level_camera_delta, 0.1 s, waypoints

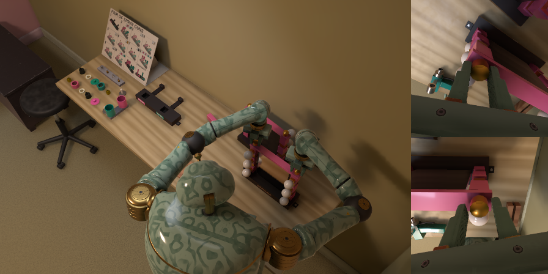R 329 1372 818, 0 100 0, 87 0 -50, 34. L 171 1376 969, 0 100 -1, 91 0 -41, 24. Base. Camera 1641, -3 81 59, 100 3 0

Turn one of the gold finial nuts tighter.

R501500501500401500500 L499500502500604500476 B500500500
